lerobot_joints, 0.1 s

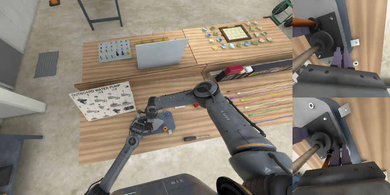R joints 65 15 -120 82 -49 -17 -97, 359 -72 82, -4 4 -100, 96 -27 -5, 9. L joints -9 5 -42 94 11 -80 94, 284 22 81, 3 -4 -100, -89 45 -4, 9. Torso joints 659. Base. Head -12 69. Camera 215 -11 966, 35 -7 -93, -20 -98 0
{"right_j1.pos": 64.7, "right_j2.pos": 14.5, "right_j3.pos": -120.3, "right_j4.pos": 82.3, "right_j5.pos": -49.1, "right_j6.pos": -16.9, "right_j7.pos": -97.0, "right_grip.pos": 10, "left_j1.pos": -9.3, "left_j2.pos": 5.4, "left_j3.pos": -42.0, "left_j4.pos": 93.8, "left_j5.pos": 11.4, "left_j6.pos": -80.5, "left_j7.pos": 94.0, "left_grip.pos": 10, "t1.pos": 658.9, "forward.pos": 0.0, "left.pos": 0.0, "turn_left.pos": 0.0, "pan.pos": -11.6, "tilt.pos": 68.8}

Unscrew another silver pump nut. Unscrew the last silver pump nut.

{"right_j1.pos": 67.8, "right_j2.pos": 12.7, "right_j3.pos": -125.6, "right_j4.pos": 82.8, "right_j5.pos": -45.9, "right_j6.pos": -14.1, "right_j7.pos": -114.4, "right_grip.pos": 26, "left_j1.pos": -10.4, "left_j2.pos": 3.5, "left_j3.pos": -41.9, "left_j4.pos": 93.3, "left_j5.pos": 21.9, "left_j6.pos": -79.8, "left_j7.pos": 103.8, "left_grip.pos": 26, "t1.pos": 658.8, "forward.pos": -0.1, "left.pos": 0.2, "turn_left.pos": 0.0, "pan.pos": -11.5, "tilt.pos": 68.8}
